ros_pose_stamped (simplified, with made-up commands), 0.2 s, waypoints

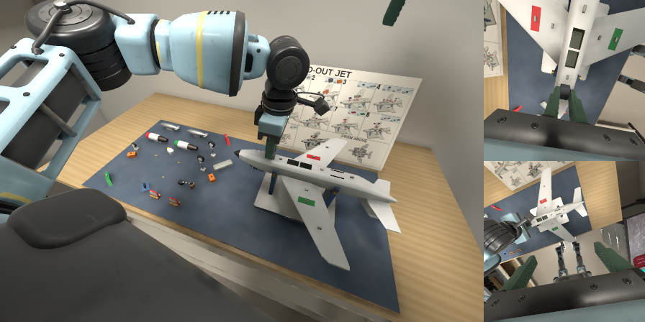R 475 -43 463, 0 0 -100, 0 -100 0, 110. L 527 138 172, 0 0 -100, -99 -12 0, 17. Base. Head 29 46. Camera 191 38 492, 61 33 -72, 48 -88 0
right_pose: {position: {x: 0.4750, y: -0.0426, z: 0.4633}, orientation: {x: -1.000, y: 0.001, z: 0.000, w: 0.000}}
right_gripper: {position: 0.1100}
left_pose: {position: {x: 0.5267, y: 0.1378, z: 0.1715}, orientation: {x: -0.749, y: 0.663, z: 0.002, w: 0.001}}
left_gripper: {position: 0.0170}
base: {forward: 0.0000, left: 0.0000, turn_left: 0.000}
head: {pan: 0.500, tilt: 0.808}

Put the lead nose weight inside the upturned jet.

right_pose: {position: {x: 0.4750, y: -0.0425, z: 0.4631}, orientation: {x: -1.000, y: 0.001, z: 0.000, w: 0.000}}
left_pose: {position: {x: 0.5267, y: 0.1378, z: 0.1670}, orientation: {x: -0.749, y: 0.663, z: 0.002, w: 0.001}}
left_gripper: {position: 0.0000}
base: {forward: 0.0000, left: 0.0001, turn_left: 0.000}
head: {pan: 0.499, tilt: 0.806}
